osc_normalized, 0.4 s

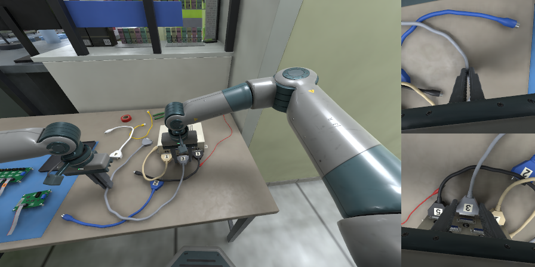R 506 90 836, 10 2 -99, -14 99 0, 53. L 382 376 829, 0 0 -100, -13 99 0, 7. Base. Camera 138 4 1338, 73 1 -68, 2 -100 0

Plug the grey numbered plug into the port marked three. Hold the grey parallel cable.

[0.041, 0.015, -0.032, -0.005, -0.008, 0.000, 0.33, 0.000, 0.000, 0.000, 0.000, 0.000, 0.000, 1.00, 0.000, 0.000, 0.000]
